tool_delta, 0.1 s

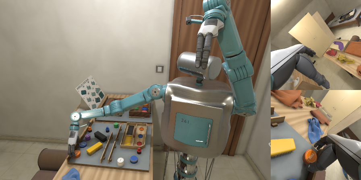R -401 787 839, 0 100 0, -10 0 -99, 65, tips 15 6 124, 24 86 125, 6 86 125. L 200 122 494, -8 98 -18, 40 19 90, 96, tips 15 12 123, 21 -106 124, 4 -106 125. Base. Camera 847, 0 39 92, 100 1 0

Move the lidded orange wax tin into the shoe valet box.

R500500500500500500498t501502501i500499500m500499500 L500500500 B500500500
